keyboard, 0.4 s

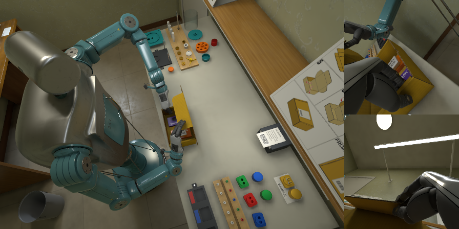R -53 790 358, 40 -5 91, -8 -100 -2, 0, tips 15 39 124, 21 50 125, 5 53 126. L -138 935 515, 17 98 4, -21 0 98, 8, tips 15 -33 124, 21 -55 126, 5 -56 125. Base. Camera 993, -11 88 45, 99 13 0

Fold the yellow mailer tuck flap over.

L> z26 thumb 0 14 0 index 0 -20 -2 middle 0 -15 0
